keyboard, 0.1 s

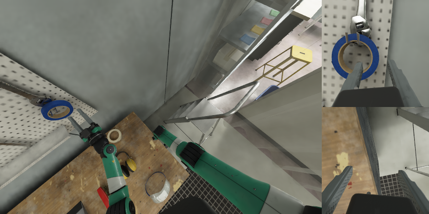R -6 860 87, 0 100 0, 90 0 43, 80. L -415 499 153, -69 -20 69, 72 -17 67, 44. Camera 942, 0 93 36, 100 0 0

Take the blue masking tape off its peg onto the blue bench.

R> d1 w1 L> a5 s8 q1
